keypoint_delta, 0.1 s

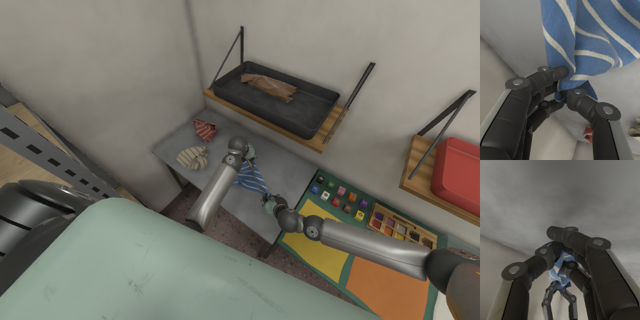R 134 762 319, -12 76 64, -85 24 -46, 0, tips 0 -6 145, 23 -6 143, 0 9 149, -23 -4 145. L 39 712 526, 20 88 42, -90 34 -27, 0, tips 0 7 145, 23 1 145, 0 -10 148, -23 0 145. Base. Head 23 54. Camera 829, 0 81 58, 100 0 0

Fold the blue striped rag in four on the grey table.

R500500500500500499500500499t500514493i500500501m500486495r500498499 L505512504500499501500499501t500490495i500502499m500511495r500501499 B500500500 E499500
